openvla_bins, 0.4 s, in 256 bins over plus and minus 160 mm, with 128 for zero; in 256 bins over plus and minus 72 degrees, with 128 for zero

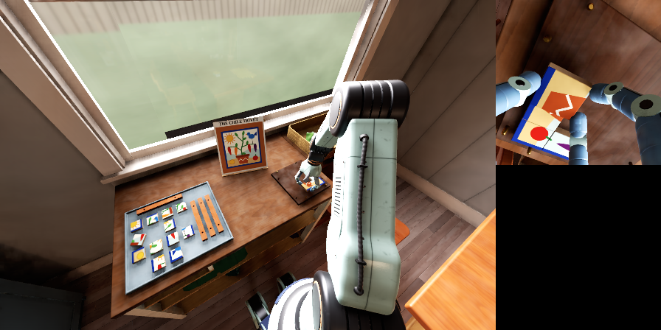R 288 89 833, -1 69 72, -51 -62 59, 44, tips 0 -48 146, 18 10 147, -18 10 148. Base. Camera 717, 0 -69 -72

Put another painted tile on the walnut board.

128 139 140 128 129 128 71 128 128 128 128 128 128 128 128 128 128 128 128
